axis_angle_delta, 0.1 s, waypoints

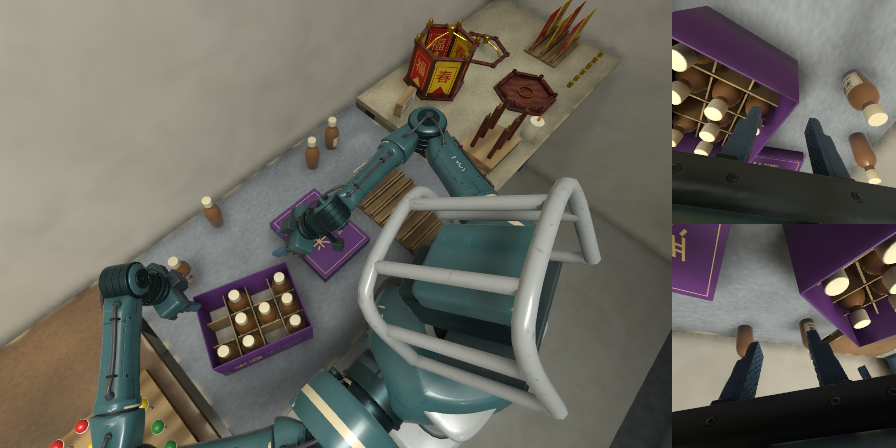R 431 33 194, 45 39 -80, -65 76 0, 48. L 471 271 192, -2 -24 -97, 100 -7 -1, 48. Base. Camera 89 227 1008, 31 -36 -88, -71 -71 4

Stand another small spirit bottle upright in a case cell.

right position: 2.9 -4.5 0.1; rotation: -0.74 0.54 0.41 1.2
left position: 5.3 -0.8 0.1; rotation: -0.01 -0.07 1.00 7.5
base: 0.0 0.0 0.0
